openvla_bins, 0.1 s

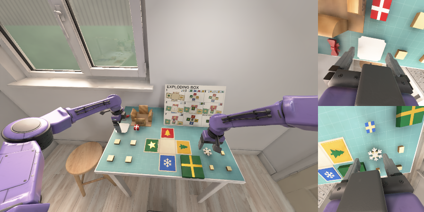R 273 233 604, 0 77 64, 100 5 -5, 69. L -263 133 746, 0 77 64, -6 64 -77, 94. Base. Camera 625, 0 -77 -64

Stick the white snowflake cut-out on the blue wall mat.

128 129 129 128 128 128 188 128 128 128 128 128 128 255 128 128 128
